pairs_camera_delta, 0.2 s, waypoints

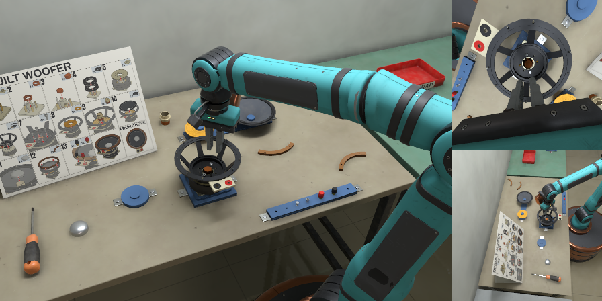R -28 -12 1182, -3 75 66, -94 -24 23, 14. Camera 901, 3 -75 -66

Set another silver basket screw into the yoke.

position x=+90 y=+18 z=-33 rotation rx=+0.6 ry=-17.9 rz=-15.6
